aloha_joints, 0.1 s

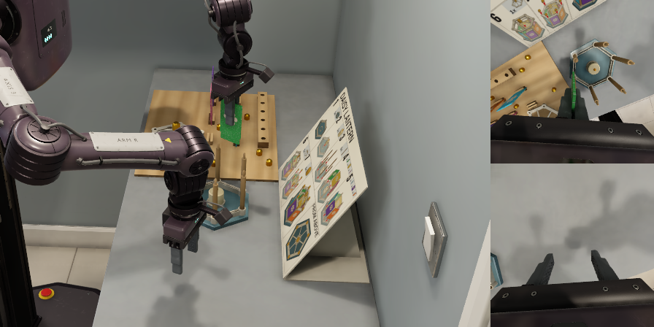R joints 65 45 -86 86 -75 -16 140, 481 -232 95, -1 0 -100, -19 -98 0, 64. L joints 101 30 -115 94 -71 9 130, 501 139 218, 0 0 -100, -39 -92 0, 2. Torso joints 848. Base. Camera 768 -1345 1123, -12 82 -57, 98 18 4
[1.771, 0.522, -2.000, 1.638, -1.234, 0.149, 2.272, 0.02, 1.137, 0.780, -1.496, 1.504, -1.311, -0.283, 2.441, 0.58, 0.848, 0.000, 0.000, 0.000]

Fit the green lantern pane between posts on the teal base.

[1.763, 0.485, -2.010, 1.608, -1.215, 0.154, 2.322, 0.00, 1.135, 0.777, -1.498, 1.500, -1.307, -0.285, 2.439, 0.58, 0.850, 0.000, 0.000, 0.000]
